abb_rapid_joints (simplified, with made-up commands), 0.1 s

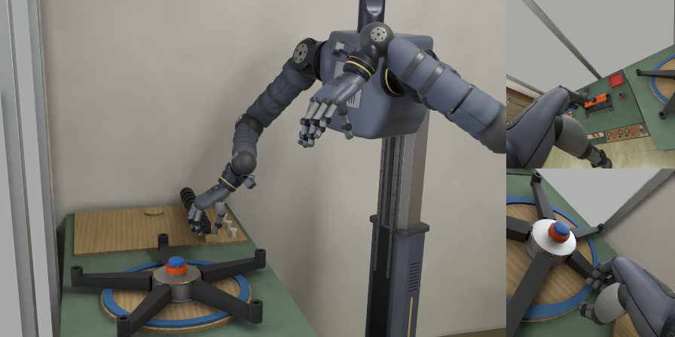R joints 21 41 -61 112 -1 -75 74, 453 -186 130, 3 -6 -100, 99 -16 4, 32, tips 15 25 124, 21 71 126, 4 72 125, -13 72 121, -28 74 109. L joints 43 72 -13 130 72 -96 42, 441 329 509, 0 0 -100, -100 0 0, 96, tips 15 12 123, 21 -106 124, 4 -106 125, -13 -107 122, -28 -104 102. Torso joints 901. Base. Camera 1241 1353 796, -50 -82 -27, -86 52 2
T_ROB_R: MoveAbsJ [20.7,41.3,-60.7,111.6,-0.6,-74.9,74.0], v10, fine, tool0;
T_ROB_R: g_MoveTo 31.7;
T_ROB_R: Set_thumb [15.2,24.5,124.1];
T_ROB_R: Set_index [21.1,70.6,125.5];
T_ROB_R: Set_middle [4.1,71.9,125.2];
T_ROB_R: Set_ring [-12.5,71.8,121.4];
T_ROB_R: Set_little [-27.9,74.4,109.2];
T_ROB_L: MoveAbsJ [43.1,71.6,-13.4,129.7,71.5,-96.4,41.8], v10, fine, tool0;
T_ROB_L: g_MoveTo 96.0;
T_ROB_L: Set_thumb [15.1,12.0,123.1];
T_ROB_L: Set_index [21.1,-105.7,124.2];
T_ROB_L: Set_middle [4.0,-106.2,125.3];
T_ROB_L: Set_ring [-12.6,-106.9,121.5];
T_ROB_L: Set_little [-28.2,-104.4,102.2];
Set_torso [901.3];
Set_base [0.0,0.0,0.0];

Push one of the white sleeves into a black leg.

T_ROB_R: MoveAbsJ [14.2,51.0,-60.9,117.9,-3.9,-70.2,77.1], v400, fine, tool0;
T_ROB_R: g_MoveTo 34.1;
T_ROB_R: Set_thumb [14.6,22.3,124.4];
T_ROB_R: Set_index [21.0,71.5,125.8];
T_ROB_R: Set_middle [4.1,71.8,124.7];
T_ROB_R: Set_ring [-12.5,71.7,121.4];
T_ROB_R: Set_little [-27.9,74.3,109.2];
T_ROB_L: MoveAbsJ [43.2,71.5,-13.5,129.8,71.4,-96.5,41.9], v20, fine, tool0;
T_ROB_L: Set_thumb [15.0,12.0,123.1];
Set_base [0.1,0.0,0.0];
